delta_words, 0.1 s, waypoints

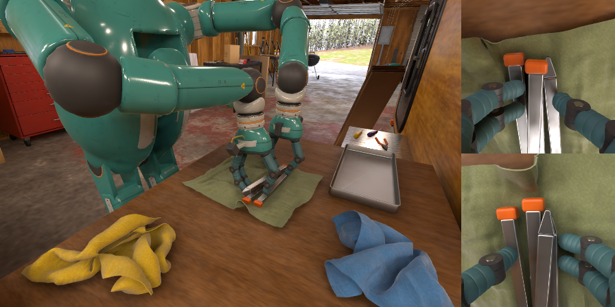R 70 313 509, 13 99 -9, -80 16 58, 38, tips 0 -28 145, 12 27 146, -12 27 146. L 147 307 600, 0 100 -1, 74 -1 -68, 25, tips 0 22 146, 12 -20 146, -12 -20 147. Base. Camera 1138, 1 41 91, 100 -3 0

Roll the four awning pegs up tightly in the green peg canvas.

R up 1 tipaway 0 close 1t500500500i500500500m500500500 L up 1 tipaway 0 close 1t500500500i500500500m500501500 B500500500
